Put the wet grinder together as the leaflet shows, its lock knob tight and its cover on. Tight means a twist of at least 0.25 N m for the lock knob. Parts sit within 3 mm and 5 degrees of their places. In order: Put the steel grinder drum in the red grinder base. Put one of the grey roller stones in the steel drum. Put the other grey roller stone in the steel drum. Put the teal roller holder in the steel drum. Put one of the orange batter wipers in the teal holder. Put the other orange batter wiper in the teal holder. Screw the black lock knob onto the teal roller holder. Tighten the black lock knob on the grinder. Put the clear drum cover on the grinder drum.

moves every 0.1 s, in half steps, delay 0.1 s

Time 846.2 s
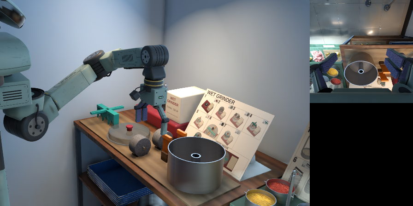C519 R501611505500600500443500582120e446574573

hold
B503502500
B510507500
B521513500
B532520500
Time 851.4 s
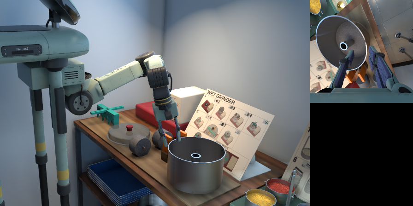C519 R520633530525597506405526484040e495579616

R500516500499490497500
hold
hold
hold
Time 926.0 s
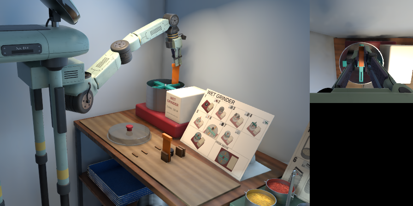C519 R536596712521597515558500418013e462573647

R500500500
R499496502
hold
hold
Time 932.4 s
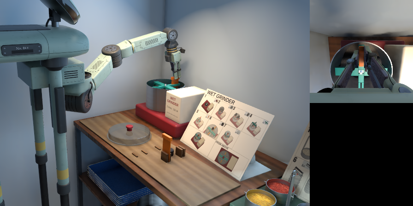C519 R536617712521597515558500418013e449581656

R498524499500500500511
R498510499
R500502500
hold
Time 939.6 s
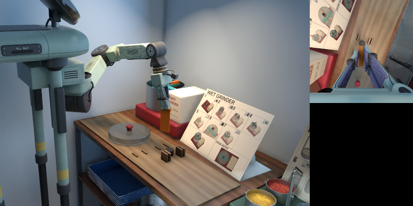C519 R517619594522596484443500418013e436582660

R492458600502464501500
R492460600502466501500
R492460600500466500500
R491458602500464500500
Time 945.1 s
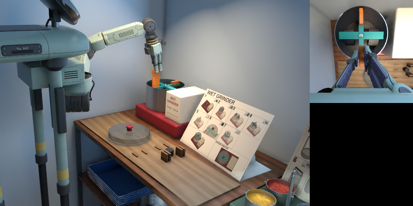C519 R507604691521596516557501418013e413574657

R500556500
R500556500
R500552500
R498548499
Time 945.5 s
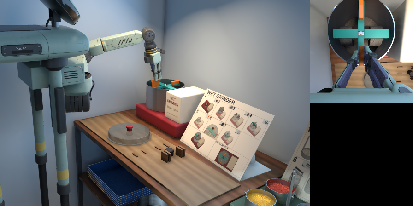C519 R507617691522596516557500418013e409581660

R500536500
R500522500499500502511
R500510500
hold
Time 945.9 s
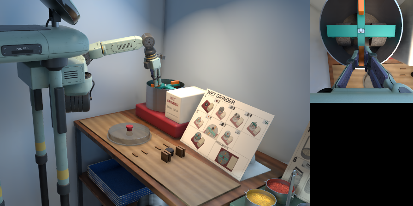C519 R507622691522596515557500418015e408583660

hold
hold
hold
R500476500
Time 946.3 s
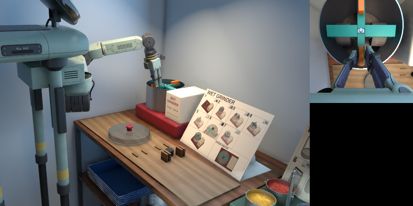C519 R507622691522596515557500418025e409583660

R499452497500500500530
R502444489
R503456476499500502500
R509476447495500504500
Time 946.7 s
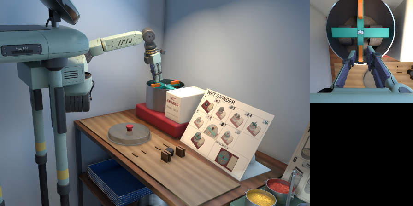C519 R508614690522596515557500418033e410580659

R512492418497500505500
R514504399497502505500
R515508390496502507500e514494499
R516508388494502506500e529516510
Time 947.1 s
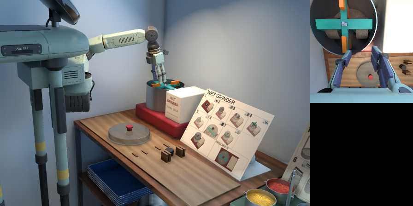C519 R510612672518597513556500417055e411575658

R516510388494500506500e536516510
R517512386494500506500
R517512386496502507500
R517514386496502507500
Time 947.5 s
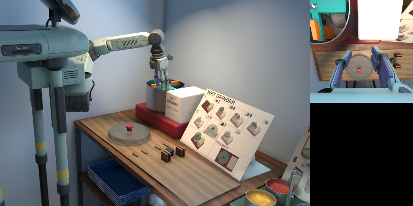C519 R514614649515598510556500417055e417577659

R515522390494502506500
R513538396494502506500e554516504
R514556406495502504500e563540512
R515570413495502504500e560538508
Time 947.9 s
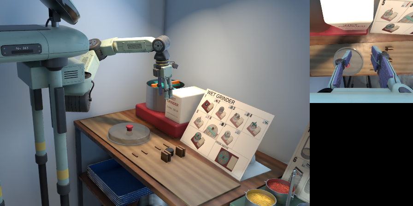C519 R517620626510599507555500416055e427575658

R512576418494500506500e556526501
R511578420494500506500e555522498
R511580420494502506500e561524495
R511580420495502504500e564524490
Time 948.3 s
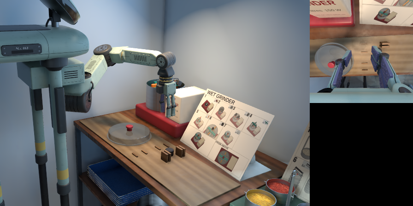C519 R520637609506600504555500416055e440581659

R511580420495502504500e567526486
R511578420495502504500e570528484
R510572425497500505500e567530482
R507558441498500503500
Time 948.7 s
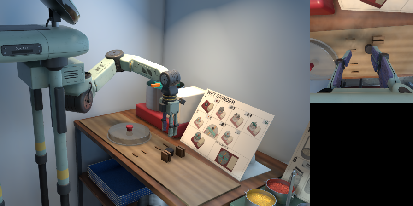C519 R522655591502600501554500416055e458588655

R506540459497502501500
R503520479
hold
hold
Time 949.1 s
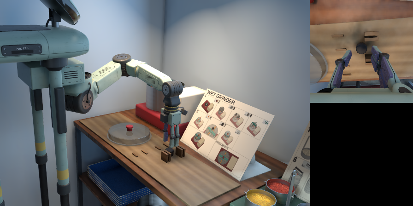C519 R523661585501600500553500415055e463590653

hold
R500500500
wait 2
R500522500499500502500
R500544500
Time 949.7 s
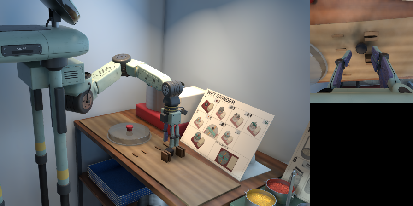C519 R523661585501600500553499415055e463591653

R502552501
R500544500
R500528500
hold
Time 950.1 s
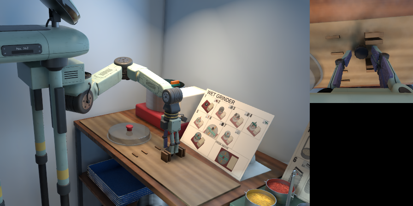C519 R523670585500600500553499415055e465595653

hold
R500500500500500500460
R500500500500500500460
R500500500500500500460
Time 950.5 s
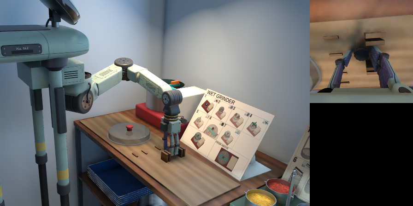C519 R523671585501600500553499415051e465596653

R500500500500500500460
R500500500500500500460
R500500500500500500490
R500500500500500500490
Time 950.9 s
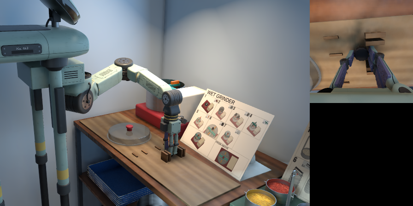C519 R523671585501600500553499415038e465596653

R500500500500500500490
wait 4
R500476500
R498452499
R498438499500498500500
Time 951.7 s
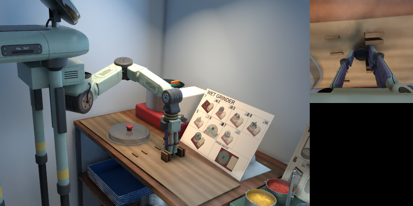C519 R523668585501600500553499415038e465595653

R499440502500494500500
R500444507500486500500
R501444514500478500500
R501442533499470502500
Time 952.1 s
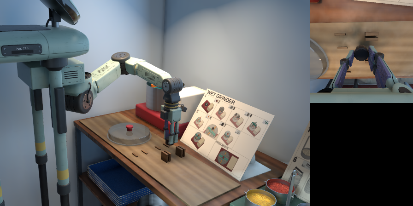C519 R523656586501600500559499419038e462588653

R501442549499464502500
R501440561500462500500
R499440564502462501500
R498440566502462501500e458486512
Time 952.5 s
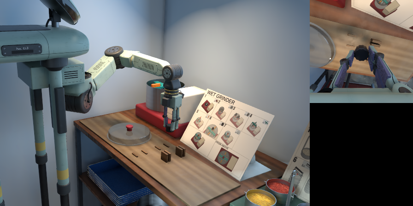C519 R523642598501600500580499439038e451580655

R499442564500464500500e469510516
R500442566500462500500e471506513
R500442566502462501500
R499442564502464501500
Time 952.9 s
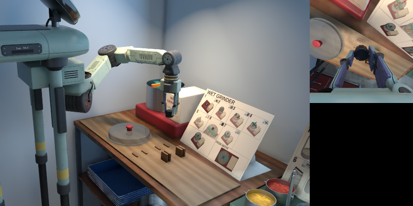C519 R523631610501600499592499460038e446581657

R500440566502462501500
R500444566500462500500
R499448567500462500500
R498460573500464500500
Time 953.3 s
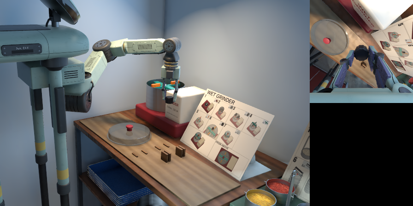C519 R522619624501600500599499486038e440575656

R499470579502464501500
R499484583502462501500
R499492588503462499500
R500498586501464498500
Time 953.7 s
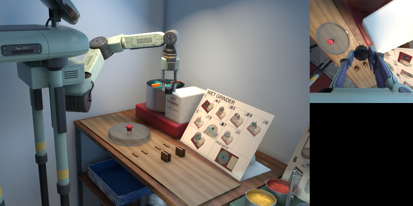C519 R522613641500600500599500514038e435572656

R500500589500462500500
R499500588500462500500
R498500585502464501500e501508503
R499500588503464499500
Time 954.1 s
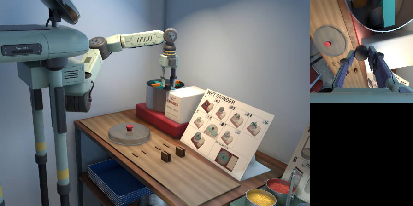C519 R522613659500600500592500540038e433572656

R500502586503464499500
R500500586501462498500
R500500586500462500500
R499500588502462501500
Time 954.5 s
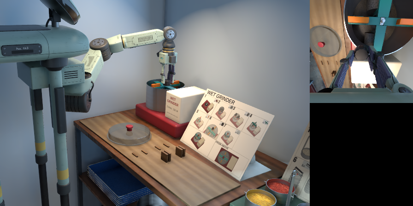C519 R521613677501600500578500563038e435573656

R500502586502462501500
R500504582503466499500
R500506574503468499500
R501510552503474499500
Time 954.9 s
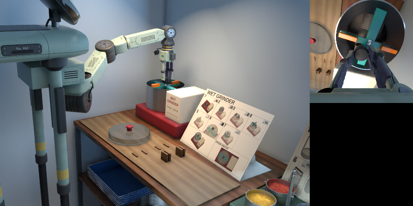C519 R521614695500600500559500581038e442575656

R501514529503484499500
R502512513502492501500
R500504504
R500500500500500500500
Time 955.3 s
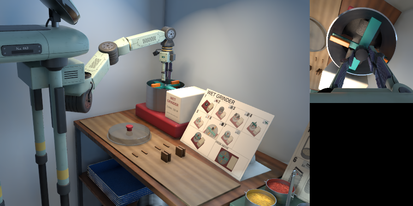C519 R521616701500600501549500587038e446577656

hold
hold
R501502498
R503506499
R502510501
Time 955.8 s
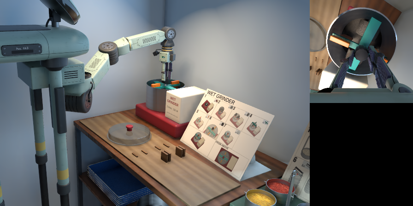C519 R521616701500600501550499587038e445577656

R502512501498500499500
R502510501
R500510500
R500510500
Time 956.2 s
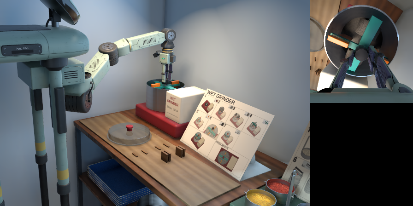C519 R521619701500600500550500587038e445579656

R500508500
hold
hold
R500504500500514500500
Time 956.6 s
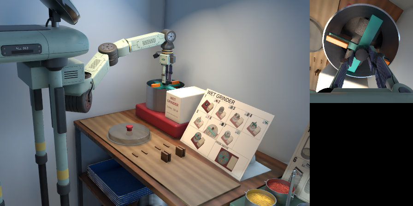C519 R521619701500600500550499587038e445579657

R500504500500534500500
R500502500500568500500
R500502500500594500500
R500502500500608500500
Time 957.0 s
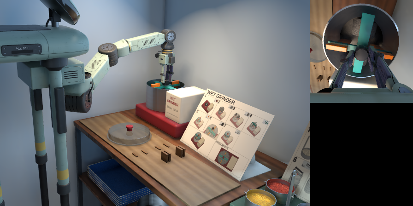C519 R521619701501600500576500565038e445579657

R500502500500610500500
R500502500500612500500
R500502500500612500500
R500502500500612500500
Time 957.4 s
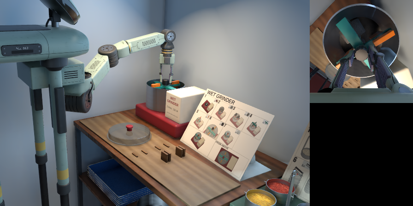C519 R521619701500600500598500481038e445581658

R500502500500610500500
R500502500500610500500
R501502498500612500500
R501502498500610500500
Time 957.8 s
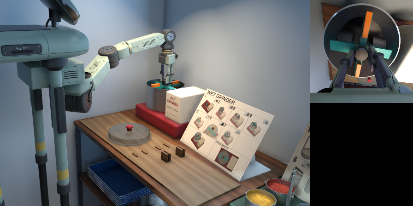C519 R521619701500600500564500423038e445582658

R501502498500612500500
R501502498500610500500
R501502498500612500500
R501502498500610500500
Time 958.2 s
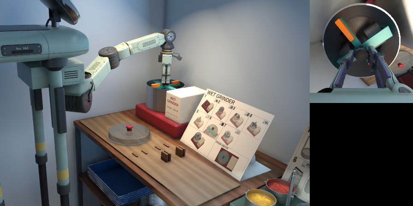C519 R521620701500600500488500401038e446584658

R501502498500610500500
R501502498500612500500
R499502497500610500500
R500502496500610500500
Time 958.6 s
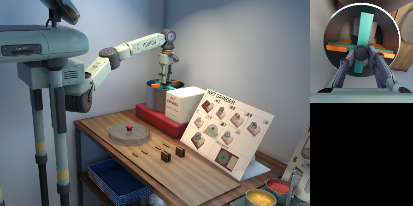C519 R521620702500600500415500447038e446585658

R499502497500610500500
R499502497500612500500
R499500497500614500500
R499500497500612500500
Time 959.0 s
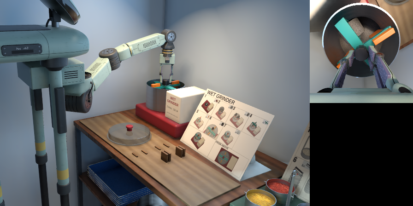C519 R521620701500600501401500513038e446585658

R499500497500606500510
R499498497500580500508
R498498499499548502500
R500498500499522502500
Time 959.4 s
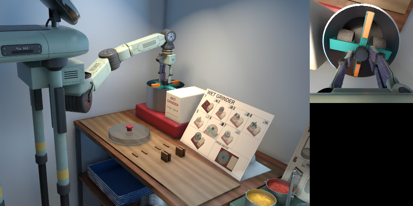C519 R521619701500600501429500571046e446586659

R500500500500506500500
hold
hold
hold
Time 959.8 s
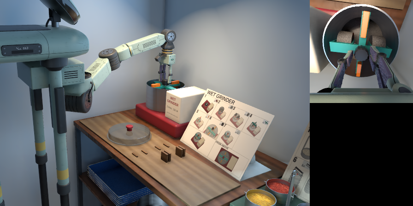C519 R521619701500600501433499574046e446586659

hold
R500500500500456500500
R500500500500412500500
R500500500500392500500
R500500500500392500500
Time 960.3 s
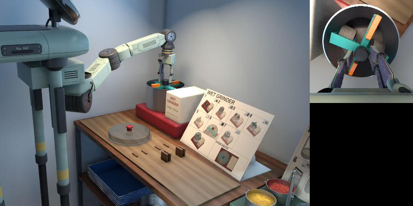C519 R521619701500600500410499543046e446585659

R500500500500392500500
R500500500500390500500
R500500500500390500500
R500498500500390500500
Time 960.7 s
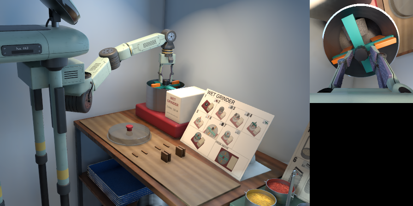C519 R521619701499600500406499467046e446585658

R500498500500392500500
R500500500500390500500
R500500500500392500500
R500500500500392500500
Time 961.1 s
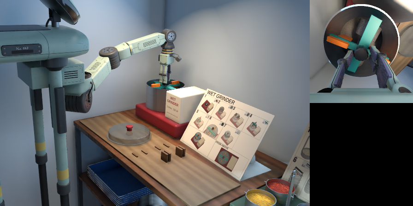C519 R521619701499600499457499410046e447584658

R500500500500390500500
R500500500500392500500
R500500500500390500500
R500500500500392500500e496502502
